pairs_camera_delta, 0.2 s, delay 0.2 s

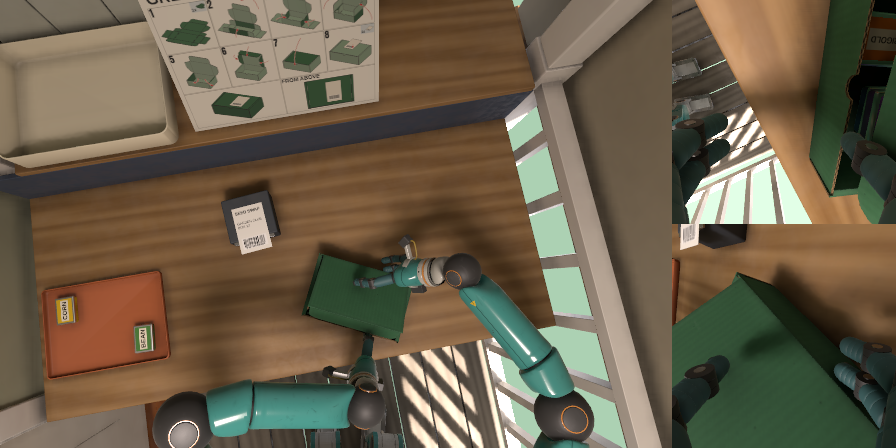R 91 116 985, -66 10 74, 69 -31 65, 88, tips 0 -54 146, 12 53 147, -12 50 147. L 58 316 969, 3 -2 100, 26 -97 -3, 91, tips 0 56 145, 12 -53 146, -12 -53 146. Base. Camera 1089, 1 -14 -99

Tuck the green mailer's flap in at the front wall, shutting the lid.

R: position x=-3 y=+6 z=+5 rotation rx=+1.4 ry=+2.2 rz=-5.9 grip=-2 thumb thumb_x=+0 thumb_y=+0 thumb_z=+0 index index_x=+0 index_y=+0 index_z=+0 middle middle_x=+0 middle_y=-3 middle_z=+0 | L: position x=-7 y=-16 z=-5 rotation rx=-4.2 ry=-1.1 rz=+0.2 grip=+3 thumb thumb_x=+0 thumb_y=+2 thumb_z=+0 index index_x=+0 index_y=+0 index_z=+0 middle middle_x=+0 middle_y=+0 middle_z=+0 | base forward=+0 left=+0 turn_left=+0.0
